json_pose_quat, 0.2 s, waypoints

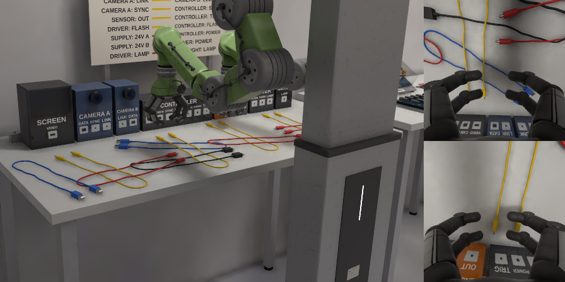R 535 -130 40, 0 0 -100, -15 99 0, 40, tips 18 -28 131, 18 28 130, -18 28 130, -18 -28 130. L 427 195 85, 0 0 -100, 0 100 0, 40, tips 18 28 130, 18 -27 130, -18 -27 130, -18 27 130. Base. Camera -963 1061 551, 76 -57 -30, -59 -80 2
{"right": {"position": [0.535, -0.130, 0.040], "rotation": [0.001, 0.075, -0.997, 0.000], "gripper": 0.040, "thumb": [0.018, -0.028, 0.131], "index": [0.018, 0.028, 0.130], "middle": [-0.018, 0.028, 0.130], "ring": [-0.018, -0.028, 0.130]}, "left": {"position": [0.427, 0.195, 0.085], "rotation": [0.001, -0.002, -1.000, 0.001], "gripper": 0.040, "thumb": [0.018, 0.028, 0.130], "index": [0.018, -0.027, 0.130], "middle": [-0.018, -0.027, 0.130], "ring": [-0.018, 0.027, 0.130]}, "base": [0.000, 0.000, 0.000]}

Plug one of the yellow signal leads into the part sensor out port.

{"right": {"position": [0.533, -0.128, 0.033], "rotation": [0.001, 0.058, -0.998, 0.000], "gripper": 0.029, "thumb": [0.018, -0.021, 0.131], "index": [0.018, 0.023, 0.131], "middle": [-0.018, 0.023, 0.131], "ring": [-0.018, -0.023, 0.131]}, "left": {"index": [0.018, -0.028, 0.130], "middle": [-0.018, -0.028, 0.130], "ring": [-0.018, 0.028, 0.130]}}
